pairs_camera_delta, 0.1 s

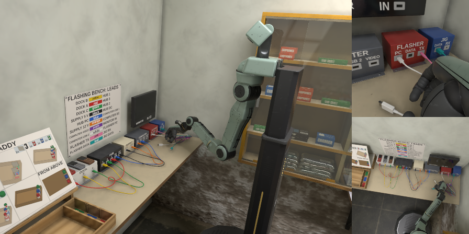R -66 178 1936, -53 84 9, -35 -31 88, 10, tips 22 34 129, 24 75 131, 8 52 89, -14 48 80. Base. Camera 817, 7 -95 -31

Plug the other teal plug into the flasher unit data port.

position x=+0 y=+4 z=+1 rotation rx=+0.1 ry=+0.0 rz=+0.0 grip=-2 thumb thumb_x=+1 thumb_y=+3 thumb_z=-1 index index_x=+1 index_y=-4 index_z=-1 middle middle_x=+0 middle_y=+0 middle_z=+0 ring ring_x=+0 ring_y=+1 ring_z=-2 | base forward=+0 left=+0 turn_left=+0.0
